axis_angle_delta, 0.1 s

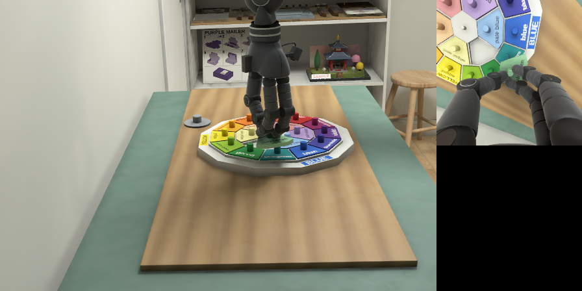R 640 55 103, 0 1 -100, -78 63 0, 0, tips 0 -13 175, 15 14 178, -15 2 174. Base. Camera 265 1132 510, 38 -85 -36, -92 -39 -4

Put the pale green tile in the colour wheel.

position: 1.6 -3.1 0.0; rotation: -0.02 -0.01 -1.00 20.3; thumb: 0.0 0.9 -0.4; index: 0.0 -1.1 -0.4; middle: 0.0 -0.1 0.0
base: 0.0 0.0 0.0
